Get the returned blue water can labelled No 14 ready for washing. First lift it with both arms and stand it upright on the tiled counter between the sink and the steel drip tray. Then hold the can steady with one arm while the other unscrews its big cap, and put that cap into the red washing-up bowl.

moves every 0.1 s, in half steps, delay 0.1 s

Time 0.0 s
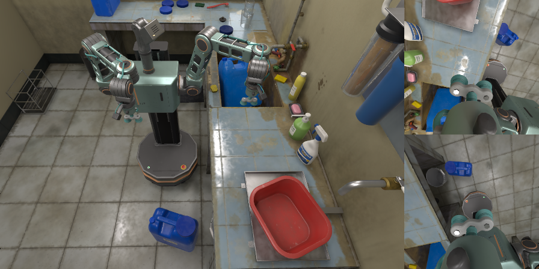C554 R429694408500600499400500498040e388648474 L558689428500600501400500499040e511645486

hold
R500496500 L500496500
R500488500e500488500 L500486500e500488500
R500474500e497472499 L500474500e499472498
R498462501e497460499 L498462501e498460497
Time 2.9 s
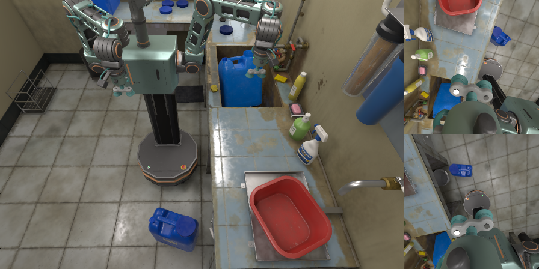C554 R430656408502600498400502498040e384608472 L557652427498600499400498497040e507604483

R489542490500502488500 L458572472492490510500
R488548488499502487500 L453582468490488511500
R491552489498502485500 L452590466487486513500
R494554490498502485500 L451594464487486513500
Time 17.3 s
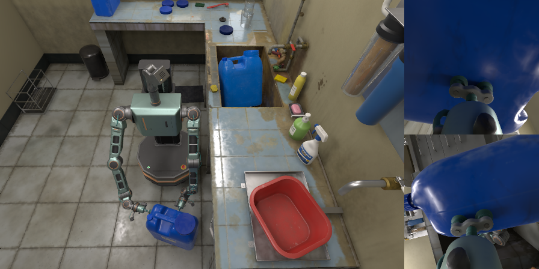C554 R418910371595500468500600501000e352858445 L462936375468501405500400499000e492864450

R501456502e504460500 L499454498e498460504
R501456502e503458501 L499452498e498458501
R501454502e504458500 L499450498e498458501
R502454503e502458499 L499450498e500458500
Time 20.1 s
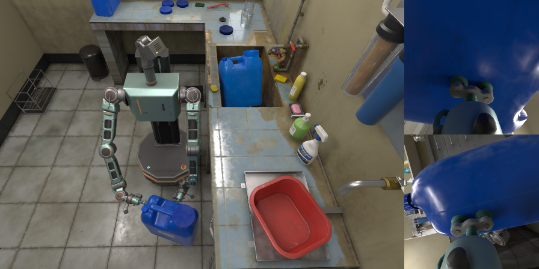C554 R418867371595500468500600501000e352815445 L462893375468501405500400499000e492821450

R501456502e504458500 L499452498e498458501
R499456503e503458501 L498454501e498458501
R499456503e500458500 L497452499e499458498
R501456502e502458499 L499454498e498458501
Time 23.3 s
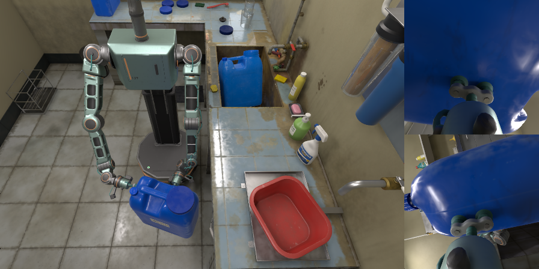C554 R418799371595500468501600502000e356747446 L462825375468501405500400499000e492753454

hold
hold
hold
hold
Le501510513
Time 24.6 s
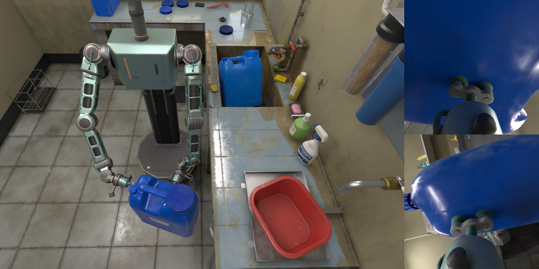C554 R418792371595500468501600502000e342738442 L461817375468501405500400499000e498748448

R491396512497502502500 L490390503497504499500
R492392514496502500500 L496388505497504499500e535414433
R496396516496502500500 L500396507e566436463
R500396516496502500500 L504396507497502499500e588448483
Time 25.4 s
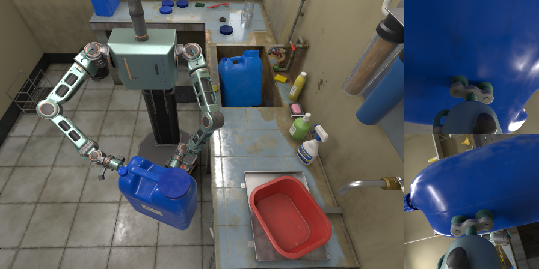C554 R417749377592501461500600502000e314707438 L460774378462501408499400499000e527719433

R522392533495502499500 L530392527e599460537
R535398540495502499500 L540398532497502502500e601468552
R545404545495502499500 L551406539497502502500e601470563
R556416551 L563416546497502502500e594464567
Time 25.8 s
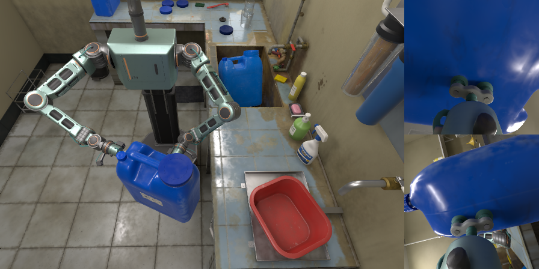C554 R423727385591501458500600502000e311696438 L466752384459501409499400499000e548710442

R566428556495500499500 L572430555
R574442561 L578444561498500501500
R578454561 L585456564
R582464563496496500500e556510465 L588468566498498501500
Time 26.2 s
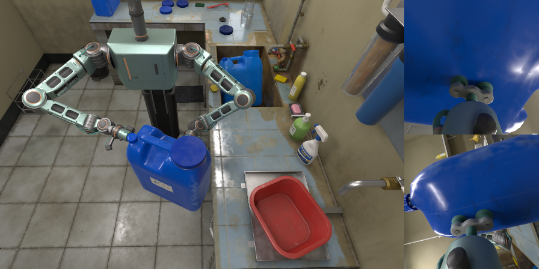C554 R438714397590501456500600502000e318694432 L481739396457501410499400500000e565700458

R583472562496494500500 L590476570498496501500
R582480560496492500500 L590484570500494500500
R580484557495492499500 L588490569500492500500
R576488553496490500500 L583494565500492500500
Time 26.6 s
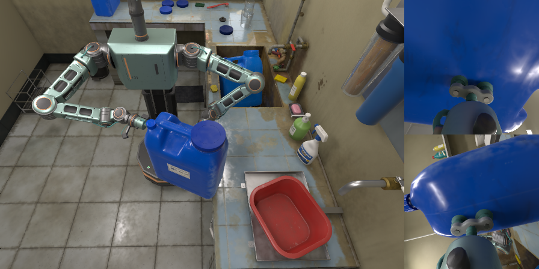C554 R456710410591501459500600502000e333697424 L499734410459500409500400500000e577693481

R574492549496490500500 L580498564500492500500
R571494549495490499500 L576500562500492500500
R569496545496490500500e571520486 L574502561500492500500
R567494542497490499500 L573502559500490500500
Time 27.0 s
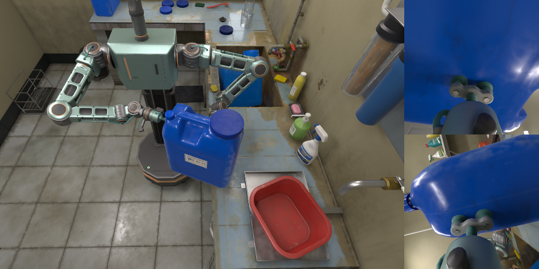C554 R472710421593501464500600502000e350701419 L515734422464500407500400500000e581688505

R566496540496490498500 L570502559502490499500
R563498539496490498500 L568504555499490498500
R565500538495488499500 L568506555499490498500
R565500536496488500500 L568508555500488500500
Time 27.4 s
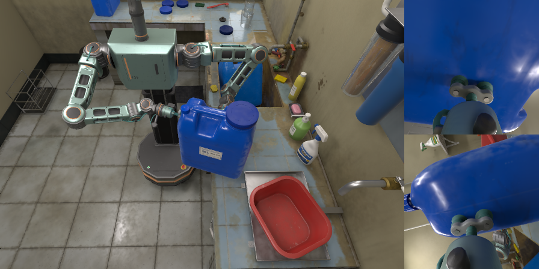C554 R487710429595501470500600502000e365703418 L529735434471499404500400500000e580683524

R566500533497488499500 L568508555502488499500
R565502531496488498500e561510505 L567508553501488497500
R562504530495486499500e558510507 L564510553501488497500
R560506527495486499500 L560512550499488498500
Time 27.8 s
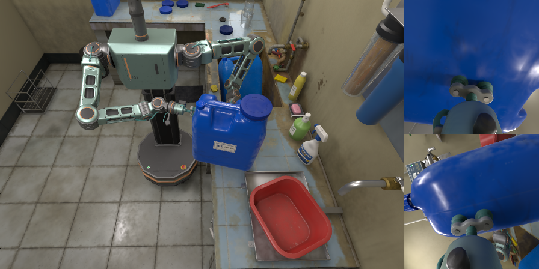C554 R501712436598501479500600502000e378705419 L543736445479500402501400500000e576679537

R558508524496488500500 L556514543501488497500
R553510519497488499500 L552514537501490497500
R548510514496490498500 L546516533501490497500
R538510510495490499500 L537516527501490497500
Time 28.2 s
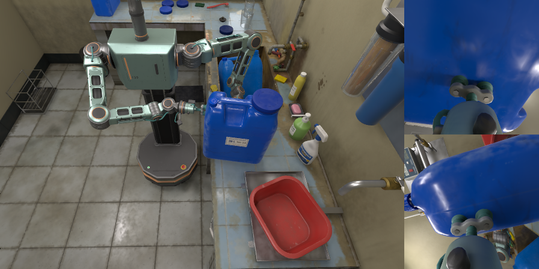C554 R513715441599500487500600502000e389706421 L555739453487500401501400500000e574679542

R528508504496492500500 L527516519499492498500
R519508500496494500500 L519514512
R513506499 L513510506501498497500
R506502499496498498500 L508506505501498497500
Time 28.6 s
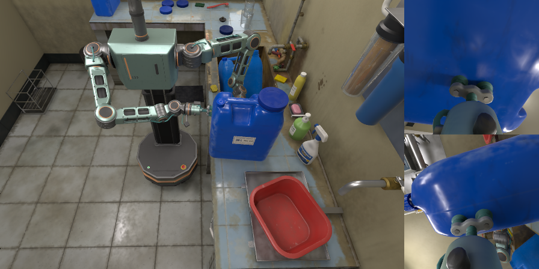C554 R519718442600501492499600502000e393707422 L560743456493499400501400500000e573681544

hold
hold
hold
R499496498 L500502500
R500500496 L500506500
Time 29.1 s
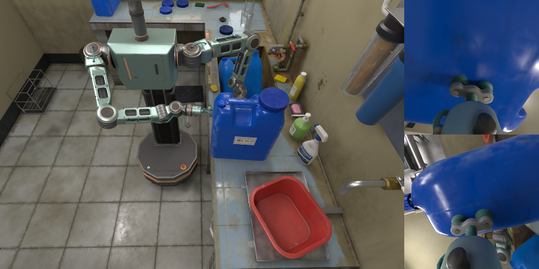C554 R520719443600500492500600502000e393707423 L561743457493500400501400500000e573682544

R500502496495498499500 L499508498
R498502497 L499508498499500498500
R499502498 L499508498
R499504498 L500508500
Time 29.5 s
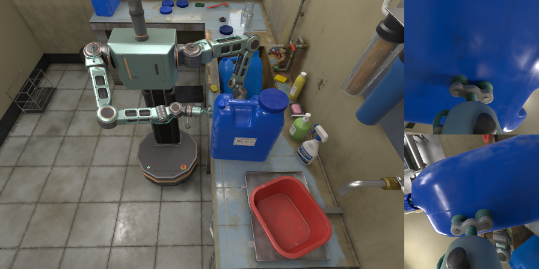C554 R520721442600500492500600501000e393708423 L561745456493499400501400501000e574684543

R499504498 L499508503
R500504500 L499508503
R500504500 L501508502
R500504500 L501508502
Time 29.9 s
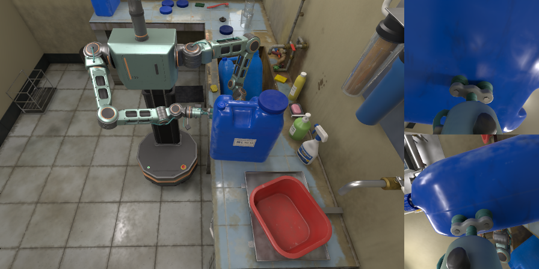C554 R520723442600500492500600501000e393709423 L561747456493499400501400501000e574686543

R499504498 L500510500
R498506497 L500512500
R501500497500500500500 L500498500500500500500
R501500497
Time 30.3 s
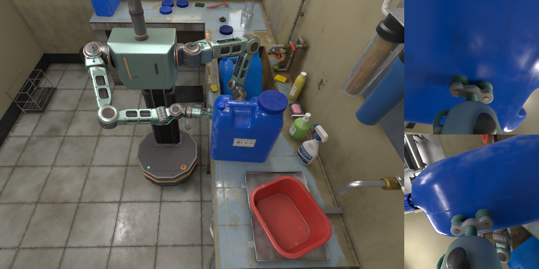C554 R519723442600500492500600500000e394709424 L561747456493498400501400502000e574686542

hold
R500500500497498499500
R499500498
hold
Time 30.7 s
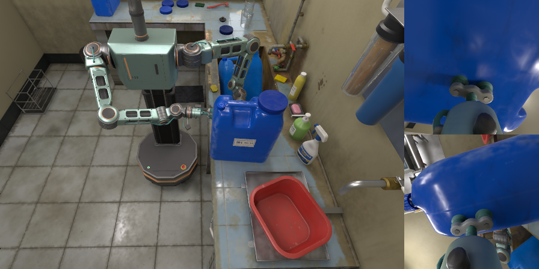C554 R519723442600500492500600500000e393710424 L561747456493498400500400502000e574686543

L500500500502500499500
R501504497 L500504500
R501506497 L500506500
R500508496 L500506500
hold
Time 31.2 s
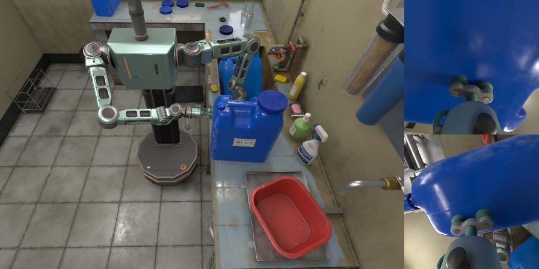C554 R519723442600500492500600500000e393710424 L560747456493498400500400502000e574686542

hold
R502506496498498501530 L502506499502500499530
R500504496 L501506502
R493504497 L501504509
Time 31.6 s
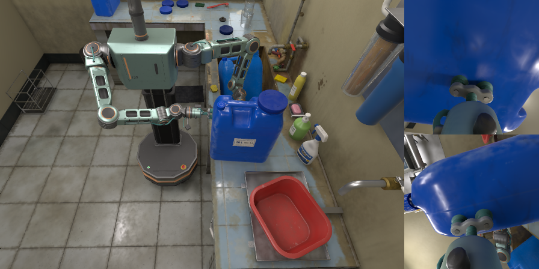C554 R519723442600500493500600500000e393709423 L561747456493498400500400502000e574686542

R482502497 L501504521
R468496501 L501500537
R454496504 L500498551
R450498506 L499500557
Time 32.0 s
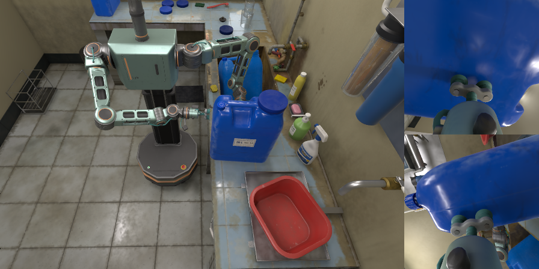C554 R513723442600500493500600500040e388709422 L561748463493499400500400501040e572684546

R456500505 L500500551e480490540
R470500501 L503502536e477494544
R482500501 L503502521e481498535
Le490502515
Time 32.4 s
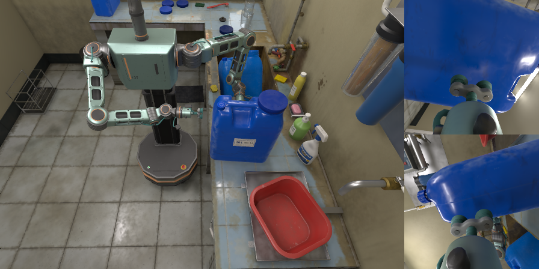C554 R506723443600500493500600500040e381709420 L562748471493499400500400501040e568683554

R497500499
hold
L500500500
hold
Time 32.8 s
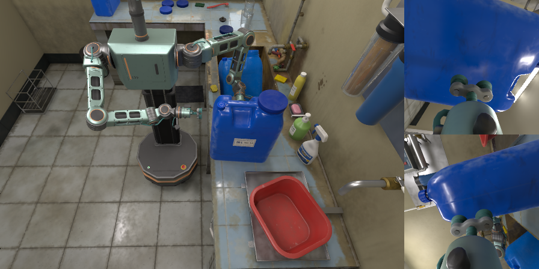C554 R506723443600500493500600500040e381709420 L562748471493499400500400501040e567684555

L495504499502502499500
L484516496503508493500
L467534492504516488500e517518469
L451550487503526482500e528526449
L437560488504534475500e536526427
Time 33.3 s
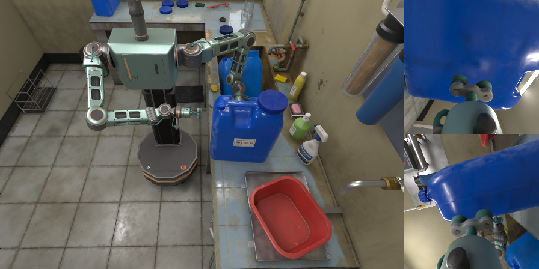C554 R506723443600500493500600500040e381708420 L557753471485502401494400499040e571687549

L430564493504544467500e538524412
L430566500501552460500e537520399
L436560510497560453500e535510383
L452552521493566449500e530496370
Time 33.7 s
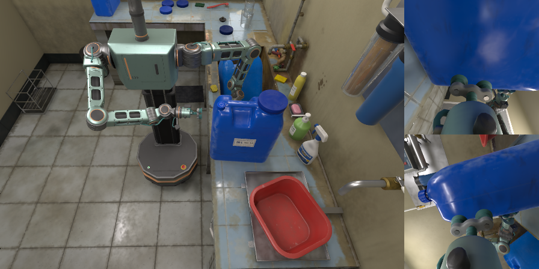C554 R506723443600500493500600500040e381708420 L542767470454510412469405505040e578691528

R500500500 L475542529489570446500e523484370
L503528533483570445500e515470372
L529514534482570446500e506456378
L549500531482568450500e497448390
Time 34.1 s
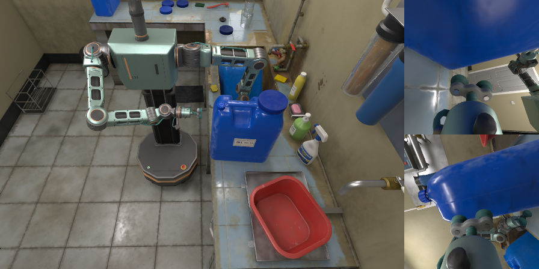C554 R506723443600500493500600500040e381708420 L540774477424528441445425536040e581686502

Re500502500 L562486526482562455500e491444407
L565478519485552463500e488446426
L559474514487542470500e487454447
L545478508490530480500e490464464
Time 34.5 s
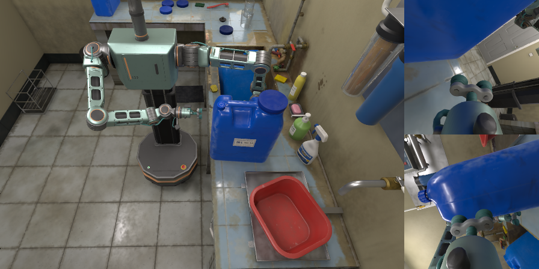C554 R506723443600500493500600500040e381709420 L553771481417548472448448568040e579675486

L526486505496518489500
L511494503
L503498501499502498500
hold
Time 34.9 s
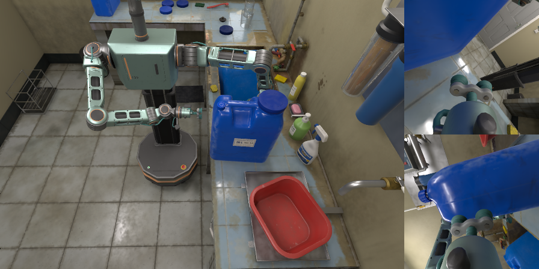C554 R506723443600500493500600500040e381709420 L558768483418553480452454575040e578672483

hold
hold
hold
R498500504492498498500 L502482499
R495498508484496496500 L507462496e495470496
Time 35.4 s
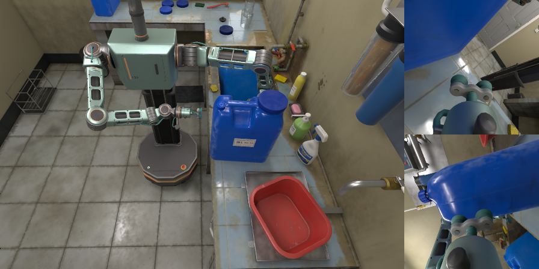C554 R506723443600499494500600497040e381709420 L558767482418553480452455575040e578671482

R493496511475492494500 L510440494501500497500e489446490
R492498514469490491500 L512424493499502494500e482424490
R493496516466490490500 L515410491496508486500e472404484
R491496517464488491500 L519402489495512480500e458390481
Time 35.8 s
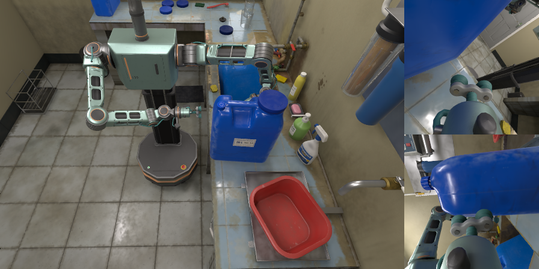C554 R504723446600493501507597476040e381708420 L561752481421558481451459577040e574656480

R491496517464488491500 L520402490495514475500e447394469
R493498516467488492500 L519404493495518473500e436404459
R495496515467488492500 L520404490497520472500e430406465
R493498516464488491500 L521404488497520472500e425406480
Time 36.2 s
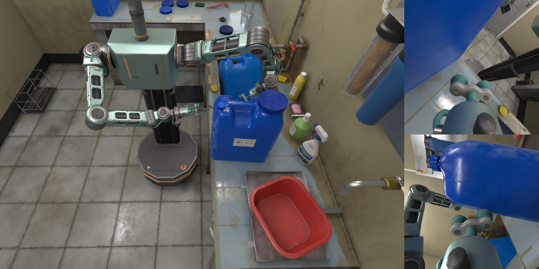C554 R503722449599489512516587454040e382705419 L566731479432572488454471584040e561634472

R493496516464490491500 L521402488495520473500
R494496517467490492500 L522400487495520473500
R494496517467488492500 L525400483495520473500
R494496517464488491500 L524400478495520473500
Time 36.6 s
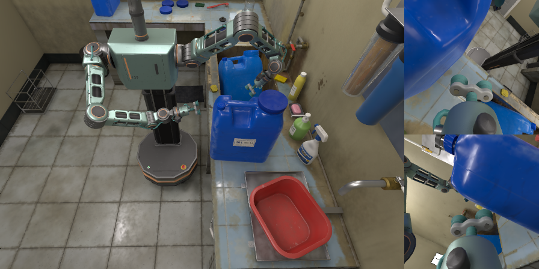C554 R502721453596487523526571435040e383700418 L571710475447585494462483591040e544618469

R496498516464488491500 L523404472495520473500
R496496516467488492500 L524406467497520472500
R496496516467488492500 L527410459497522472500
R496496516464490491500 L526416450496522474500
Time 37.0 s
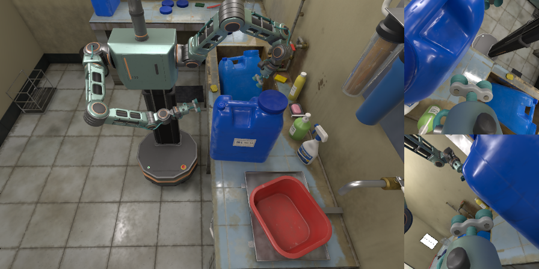C554 R501721457593488535536551422040e386695418 L576690468466594499474492596040e529608469

R496498516464490491500 L526426438496522474500
R497498518465488493500 L525440429495520473500
R498496515465488493500 L524456418495520473500
R498496515467488492500e512470500 L519472412496520474500
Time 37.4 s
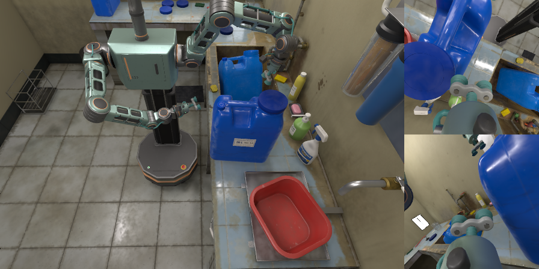C554 R500720460589493545545526415040e389687418 L582676453485599500489498599040e521605467

R498496515466488490500 L518490413497518476500
R496496516467488492500 L514504417498514480500
R497498514473490493500 L511516433500508488500
R500498512479494496500 L508524451499502494500
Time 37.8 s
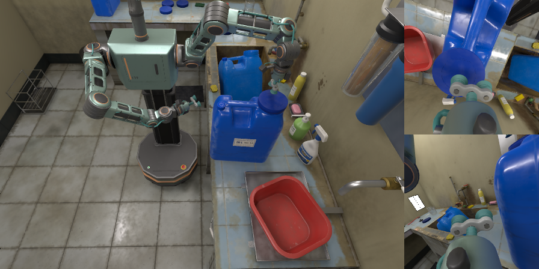C554 R499720463585499553553503415040e392681418 L585676436499600501500499600040e518609458

R501498506489498497500 L506526471
L502522485
R498500501 L499512494
L497504499
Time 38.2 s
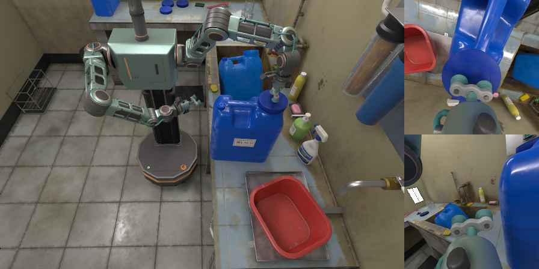C554 R500719464585500553553499415040e393679418 L586681431500600500499500600040e519612455

hold
hold
L501512502500500500460
L503522501
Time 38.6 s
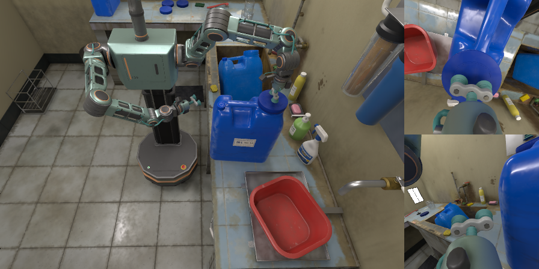C554 R500719464585500553553499415040e393679418 L586682432500600500499500600040e518612455

L503524501
L500520500
L498516501
L498510501
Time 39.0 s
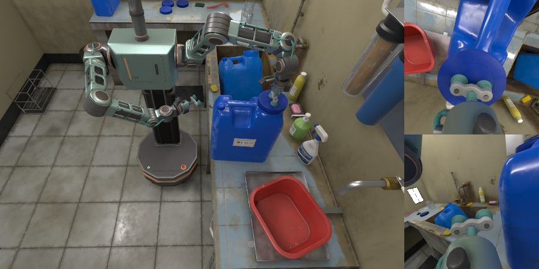C554 R500719464585500553553499415040e393679418 L586686432500600500499500600000e518614452

L498510501500500500500
hold
hold
L507508508498500504500
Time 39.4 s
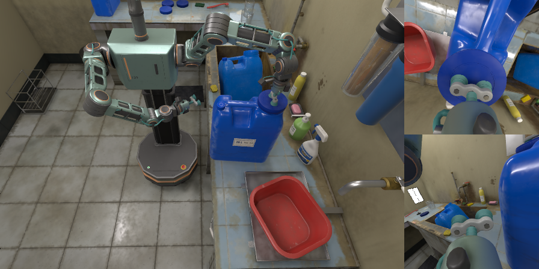C554 R499719464585500553553499415040e393679418 L586686432500600500499500600000e518614452

L515506514496500505500
L523504519494500506500
L527502519494502506500
L521504515496506505500
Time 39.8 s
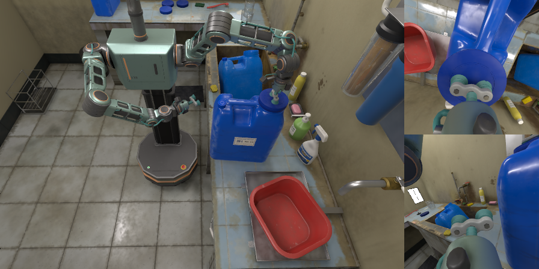C554 R499719464585500553553499415040e393679418 L589685434498600498499502600000e523613455

L508506509499510503500
L497506507498516501500
L492506507500522500500
L494506510501528502500
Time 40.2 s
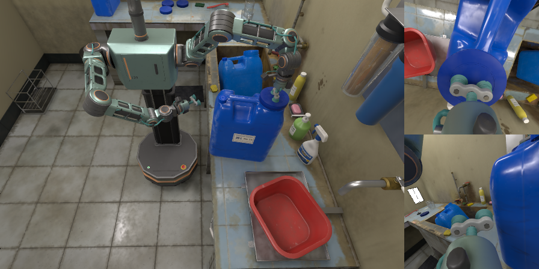C554 R499719464585500553553499415040e393679418 L588685436497600498511503599000e522614455

L497506514499530503500
L493504516498532504500e494492506
L491504517498532504500e495490508
L491504517499532503500
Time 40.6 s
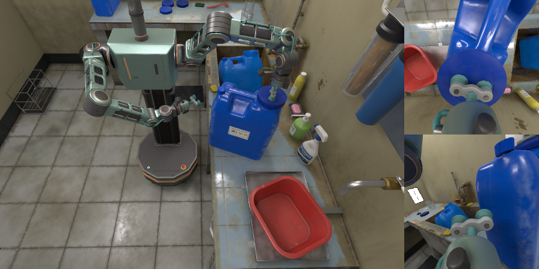C554 R499719464585500553553499415040e393679418 L586685440497600499534502594000e519613453

L495504515499530503500
L497502514499530505500e501494509
L496502516499532505500e504488519
L495502519499532505500e504492514
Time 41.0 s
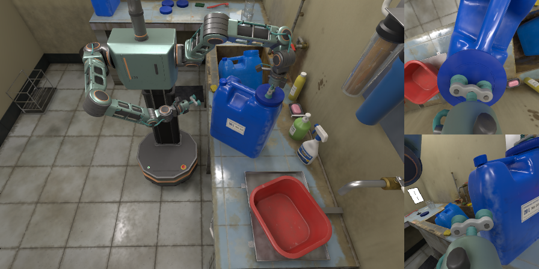C554 R499719464585500553553499415040e393679418 L585686443498600500556501583000e517613453

L495502519499532505500
L498500515499530505500
L498500513500528504500
L498500513501522506500
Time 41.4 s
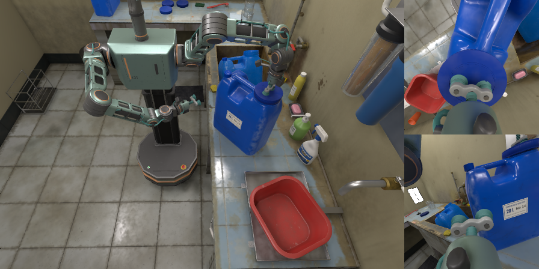C554 R499719464585500553553499415040e393679418 L584686447498600500573501568000e516614451

L500500512501518506500
L501500509500514504500
L499502505500510504500
L489502504499506503500
